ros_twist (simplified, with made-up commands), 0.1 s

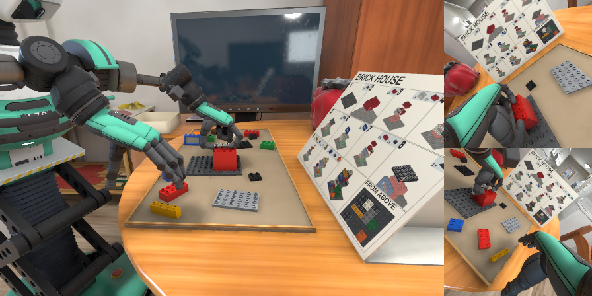R 499 -27 100, -1 0 -100, 82 57 0, 96, tips 15 -12 123, 21 106 124, 4 107 126, -13 107 122, -28 104 102. L 528 230 70, 2 1 -100, -92 -38 -2, 23, tips 17 -21 105, 17 -73 106, 7 -45 63, -10 -43 56, -22 -42 51. Base. Camera 778 -288 287, -40 85 -34, 91 42 -3

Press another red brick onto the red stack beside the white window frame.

right_twist: {linear: {x: 0.000, y: 0.000, z: 0.000}, angular: {x: 0.00, y: 0.00, z: 0.00}}
right_gripper: {position: 0.096}
right_thumb: {thumb_x: 0.000, thumb_y: 0.000, thumb_z: 0.000}
right_index: {index_x: 0.000, index_y: 0.000, index_z: 0.000}
right_middle: {middle_x: 0.000, middle_y: 0.000, middle_z: 0.000}
right_ring: {ring_x: 0.000, ring_y: 0.000, ring_z: 0.000}
right_little: {little_x: 0.000, little_y: 0.000, little_z: 0.000}
left_twist: {linear: {x: 0.000, y: 0.000, z: 0.000}, angular: {x: 0.00, y: 0.00, z: 0.00}}
left_gripper: {position: 0.024}
left_thumb: {thumb_x: 0.000, thumb_y: 0.009, thumb_z: -0.001}
left_index: {index_x: 0.000, index_y: 0.000, index_z: 0.000}
left_middle: {middle_x: 0.000, middle_y: 0.005, middle_z: 0.021}
left_ring: {ring_x: 0.001, ring_y: 0.006, ring_z: 0.011}
left_little: {little_x: 0.000, little_y: 0.000, little_z: 0.000}
cmd_vel: {linear: {x: 0.000, y: 0.000}, angular: {z: 0.00}}
